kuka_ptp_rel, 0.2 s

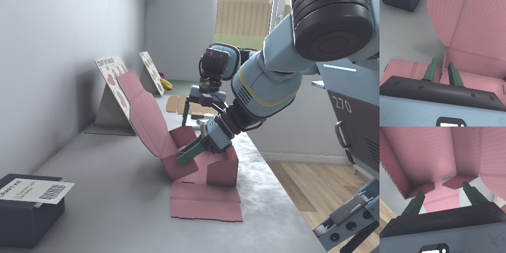R joints 112 35 -85 107 76 -91 -16, 513 -136 89, 15 -1 -99, 99 -3 16, 93. L joints 137 22 -129 118 -145 66 -62, 565 105 73, 75 -1 -66, -2 -100 0, 28. Torso joints 367. Base. Camera 573 792 343, -3 -96 -27, -100 1 6

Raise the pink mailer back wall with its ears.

R: PTP_REL {A1 -0.07, A2 0.06, A3 0.02, A4 0.09, A5 0.05, A6 0.00, A7 0.01}
R: GRIP(90.2)
L: PTP_REL {A1 1.12, A2 0.61, A3 0.40, A4 2.41, A5 0.62, A6 1.36, A7 0.36}
